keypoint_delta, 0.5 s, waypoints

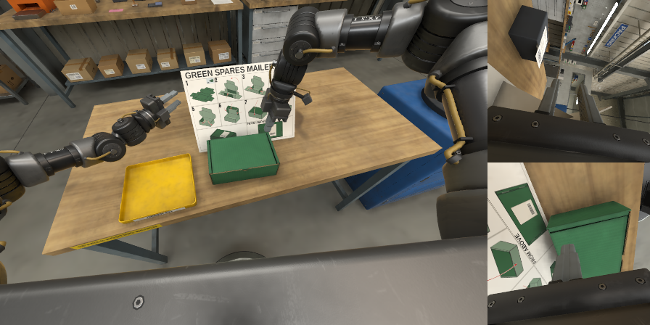R 85 426 448, -17 99 -3, 18 0 -98, 0. L -263 397 578, 51 0 86, 0 -100 0, 30. Base. Head -5 55. Camera 563, 0 82 57, 100 0 0

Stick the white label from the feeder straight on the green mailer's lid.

R500502500500499499500499499 L550586586503500500503500500 B500500500 E500500
